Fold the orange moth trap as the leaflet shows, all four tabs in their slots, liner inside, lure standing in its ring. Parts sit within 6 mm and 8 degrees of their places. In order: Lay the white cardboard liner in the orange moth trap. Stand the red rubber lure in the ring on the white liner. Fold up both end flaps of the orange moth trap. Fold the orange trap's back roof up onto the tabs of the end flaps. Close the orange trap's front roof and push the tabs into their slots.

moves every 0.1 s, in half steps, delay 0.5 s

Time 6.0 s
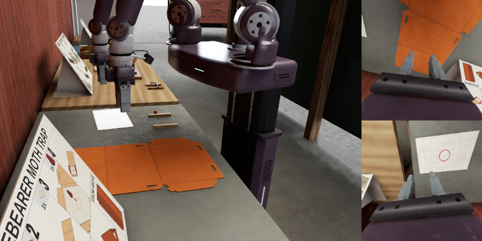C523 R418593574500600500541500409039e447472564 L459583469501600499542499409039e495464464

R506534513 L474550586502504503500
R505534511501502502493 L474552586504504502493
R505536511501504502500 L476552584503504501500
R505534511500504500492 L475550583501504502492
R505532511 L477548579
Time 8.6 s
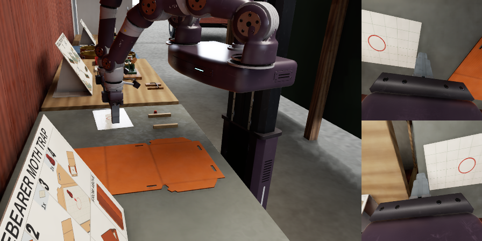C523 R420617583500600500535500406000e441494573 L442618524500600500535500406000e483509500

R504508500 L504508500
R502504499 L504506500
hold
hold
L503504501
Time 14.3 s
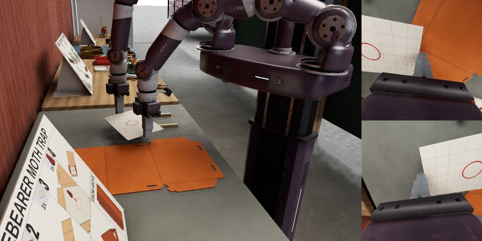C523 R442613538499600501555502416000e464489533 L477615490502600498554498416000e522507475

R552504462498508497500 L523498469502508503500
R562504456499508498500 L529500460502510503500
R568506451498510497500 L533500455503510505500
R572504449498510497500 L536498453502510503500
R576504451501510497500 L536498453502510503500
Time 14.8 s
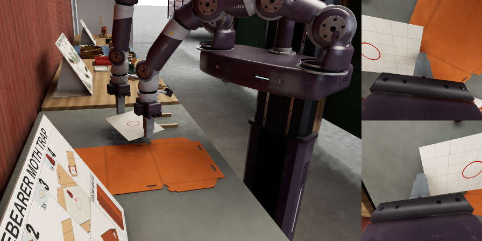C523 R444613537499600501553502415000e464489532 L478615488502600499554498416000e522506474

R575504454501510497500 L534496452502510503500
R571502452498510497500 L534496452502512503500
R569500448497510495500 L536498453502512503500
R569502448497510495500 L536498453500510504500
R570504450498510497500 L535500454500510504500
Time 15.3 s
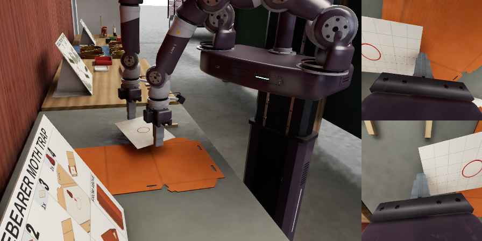C523 R457615526499600500546501411000e467488525 L488616475502600499546499411000e523499467

R568506451496510498500e508516438 L535504454501510502500e505494482
R566510451495510496500 L535508454501510502500e504498466
R563512450495510496500 L533510455502510503500e505500463
R558512453496508498500 L531510459500510504500e507502467
R549510459496506498500 L528508466500508504500e506502472
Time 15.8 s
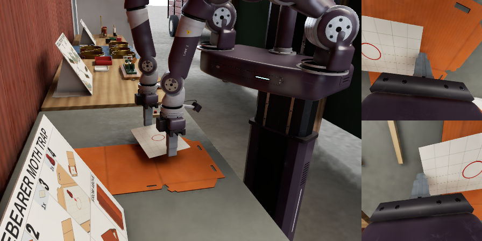C523 R474616514499600502537502407000e469489512 L499617460501600500537499407000e524495458

R539506468496506498500 L523506476500506504500e503502479
R526504478496504498500 L515504486501504502500
R515502486 L507502496501502502500
hold
hold
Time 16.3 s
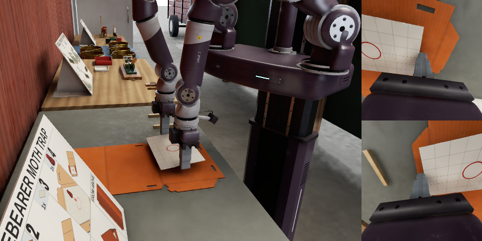C523 R490619502499600502528502404000e475495493 L508620446502600500528499404000e525495447

R510508482 L508508495
R516518473 L514518484
R511518476497500499500 L510518486501502502500
R504510488 L503510498
R501504494 L500504504
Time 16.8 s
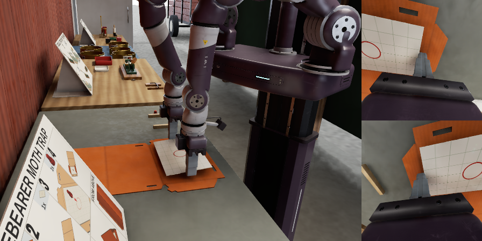C523 R496621498499600502525502403000e479497485 L512621442501600500525500403000e526495443

R500502496
hold
hold
R500494493 L499496506
R498490494 L499492506
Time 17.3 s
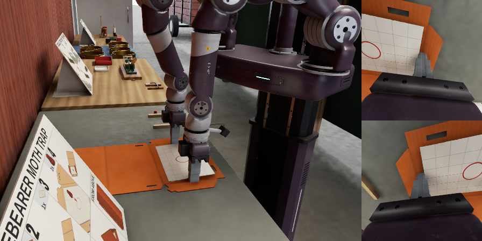C523 R498624495500600502525502403000e482501480 L514624438500600500525500403000e526498440

R493492497 L497490509500498500500
R491496501497498499500 L494494513
R494502499 L495500510
R497506495 L497506507
hold
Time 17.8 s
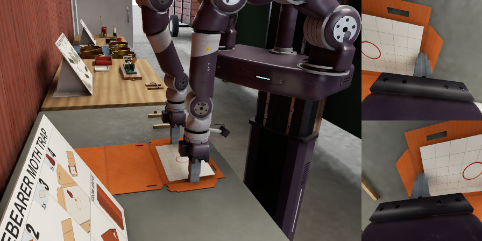C523 R498624495500600501525501403000e482501480 L514625439500600500525500403000e526498440

R500500493
hold
hold
R500498500 L503498501
R499492506 L504492495
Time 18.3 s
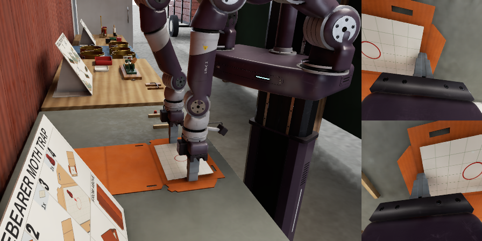C523 R497624496500600501525501403000e480501482 L513624440501600500526499403000e525499441

R499474510 L508474490
R498460516498502501514 L507460488
R494468532501516502507 L506468487500512500500
R489486550502530503495 L506484487500524500500
R486496556503536505500 L504494488500528500500
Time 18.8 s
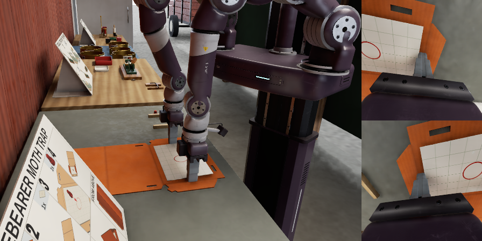C523 R496624496500600501525501403000e480501483 L513624439500600500525500403000e525499441

R485496557504536507504 L502494489500528500500
R486496556504536507500 L504494488500528500500
R486496556503536505504 L506494487500528500500
R486496556505536504500 L507496488500528500500
R486496556506538506504 L507496488500530500500
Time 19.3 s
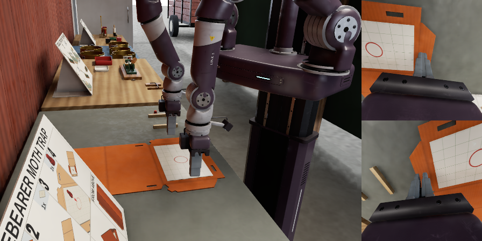C523 R494618505499600501511501401008e476494493 L514618436500600500514500401000e528492438

R486496556504538507500 L506496487500530500500
R486496556504536507505 L506498487500528500500
R487498558504536507500 L506498487500528500500
R486498559506538506504 L506498487500528500500
R485498557505538504500 L504500488498528501500
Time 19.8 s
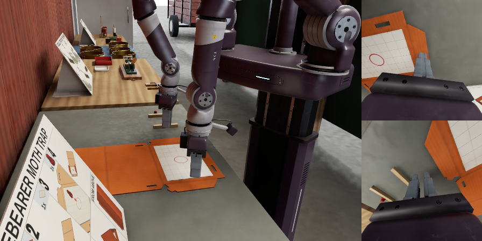C523 R490617520495600505477503403020e470494514 L515617433500600500487500401000e528491436

R486498556503536505504 L504502488498528501500
R487498558503536505500 L507502488500528500500
R486498556506536506504 L507502488500528500500
R486498556506536506500 L506502487500528500500
R486498556503538505504 L504504488500528500500
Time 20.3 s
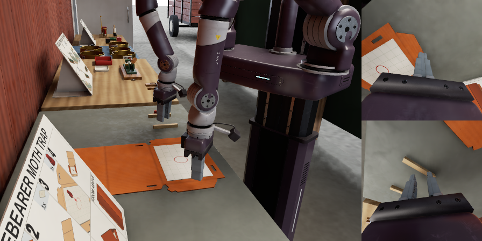C523 R485617536493599510445504417029e471493533 L515617429500600500460500408000e530491433

R486498556503538505500 L504506488500528500500
R489498557505536504503 L506506487500528500500
R490498554505534504500 L505506490500526500500
R490498547503530505500 L505504490498524501500
R493498530502520503500 L505502492498516501500
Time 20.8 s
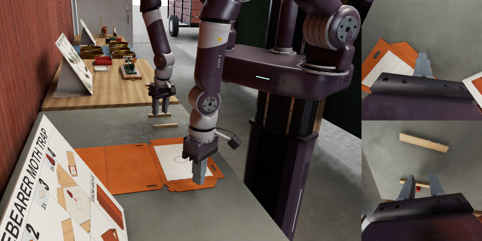C523 R481617552492599515420503440041e474492547 L516618426500600500436500423000e530492430

R498498516501510502500 L502500496500506500500
L502500499501502502500
hold
L503498498500500500500
hold
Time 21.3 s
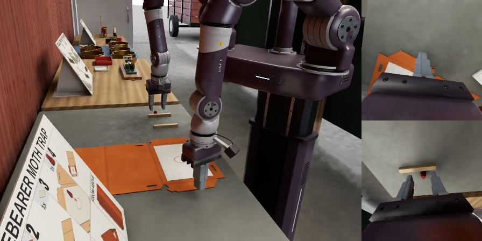C523 R478617566494598519405500468044e478491557 L517619423500600500419500441000e530494427

hold
R497518507
R493536512500500500492
R494532509
R498520504
